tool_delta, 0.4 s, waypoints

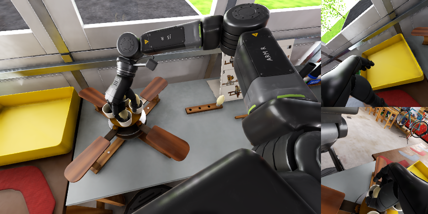R -115 415 288, 16 97 -17, -67 -2 -74, 27, tips 15 18 124, 15 75 125, 6 44 73, -10 40 65, -21 39 59. L -521 317 160, 0 100 0, 47 0 -88, 96, tips 15 12 123, 21 -106 124, 4 -106 125, -13 -107 122, -28 -104 102. Base. Head -28 52. Camera 642, 0 79 61, 100 0 0

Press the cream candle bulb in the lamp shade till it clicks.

R498498514499501500499t500500500i500500500m500500502r500500501l500500500 L500500500500500500500 B500500500 E501500
